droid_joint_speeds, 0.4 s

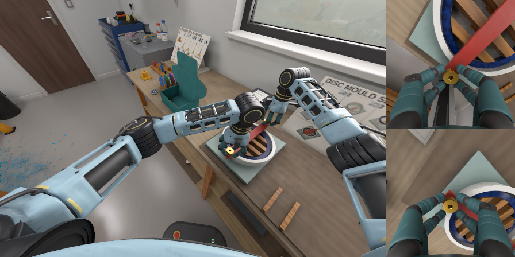R joints 74 31 -59 53 65 -99 -160, 611 -300 104, -1 0 -100, -100 7 1, 18, tips 19 -17 131, 19 17 131, -19 18 131, -19 -17 131. L joints 70 -7 -72 76 66 -104 162, 421 -108 104, 0 0 -100, -9 -100 0, 19, tips 19 18 131, 19 -17 131, -19 -18 131, -19 18 131. Torso joints 680. Base. Camera 132 7 557, 65 8 -76, 12 -99 0

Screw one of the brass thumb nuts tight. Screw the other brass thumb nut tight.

[-0.05, 0.00, 0.10, 0.04, -0.07, -0.03, 1.00, 0.99, 0.000, 0.011, 0.000, 0.000, -0.012, 0.000, 0.000, -0.008, 0.000, 0.000, 0.010, 0.000, 0.09, 0.04, -0.11, 0.02, 0.11, 0.08, -0.99, 0.98, 0.000, -0.011, 0.000, 0.000, 0.010, 0.000, 0.000, 0.010, 0.000, 0.000, -0.012, 0.000, 0.000, 0.000, 0.000, 0.000]
